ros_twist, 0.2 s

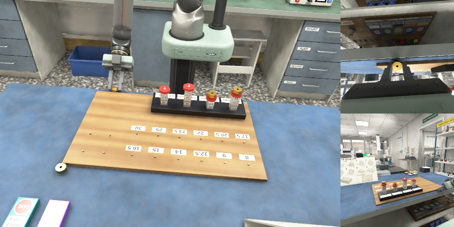R 407 -257 20, 77 -1 -64, -1 100 -3, 27. Base. Camera 1186 -27 579, -76 -2 -65, -6 100 5

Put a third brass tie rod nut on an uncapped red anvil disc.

twist: {linear: {x: 0.002, y: 0.003, z: 0.063}, angular: {x: -0.18, y: 0.09, z: 0.11}}
gripper: {position: 0.000}
cmd_vel: {linear: {x: 0.000, y: 0.000}, angular: {z: 0.00}}
